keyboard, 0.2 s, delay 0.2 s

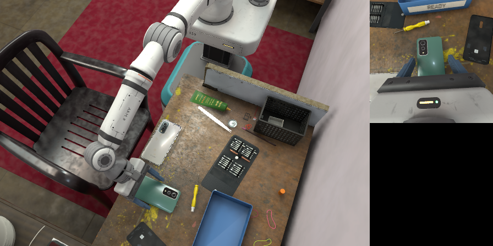R -95 956 210, 59 76 -27, -41 0 -91, 86. Camera 984, 0 90 43, 100 -1 0

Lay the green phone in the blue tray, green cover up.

> f6
